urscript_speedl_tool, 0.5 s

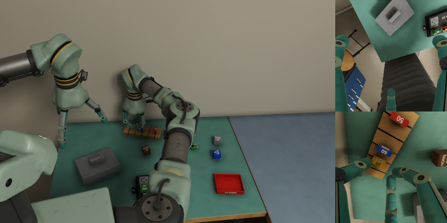R -83 836 866, 0 100 -1, -20 -1 -98, 27, tips 0 -45 147, 9 5 147, -8 5 147. L -233 610 625, 0 100 0, 95 0 30, 142, tips 0 82 147, 71 -41 147, -71 -41 147. Camera 903, 4 66 75, 100 -6 0

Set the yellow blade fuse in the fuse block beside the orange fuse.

speedl(in_tool([-0.003, -0.007, 0.001, 0.00, 0.01, -0.03]), a=5) # right
rq_move(206) # right
set_thumb([0.000, 0.000, 0.000]) # right
set_index([0.000, 0.000, 0.000]) # right
set_middle([0.000, 0.000, 0.000]) # right
speedl(in_tool([-0.001, 0.000, 0.000, 0.00, 0.00, 0.00]), a=5) # left
rq_move(0) # left
set_thumb([0.000, 0.000, 0.000]) # left
set_index([0.000, 0.000, 0.000]) # left
set_middle([0.000, 0.000, 0.000]) # left
